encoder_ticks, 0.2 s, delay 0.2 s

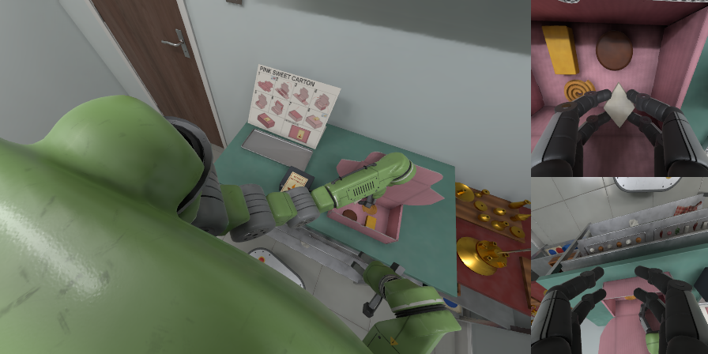R joints -2 -66 52 131 140 118 53, 305 -192 946, 37 0 -93, 0 100 0, 43, tips 19 -29 147, 18 30 147, -18 29 147, -18 -29 147. L joints -31 31 12 62 130 129 86, 558 -68 865, 7 3 -100, -21 98 1, 19, tips 19 17 146, 18 -19 146, -18 -20 146, -18 19 146. Torso joints 725. Base. Camera 84 41 1554, 38 31 -87, 64 -77 0
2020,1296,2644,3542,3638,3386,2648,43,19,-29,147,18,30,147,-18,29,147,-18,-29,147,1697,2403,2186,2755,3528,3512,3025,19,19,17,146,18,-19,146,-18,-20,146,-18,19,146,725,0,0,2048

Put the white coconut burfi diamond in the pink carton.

2021,1297,2644,3541,3638,3386,2647,42,19,-29,147,18,29,147,-18,30,147,-18,-29,147,1699,2408,2131,2737,3602,3392,3101,5,19,10,144,18,-9,143,-18,-8,142,-18,7,142,725,0,0,2048
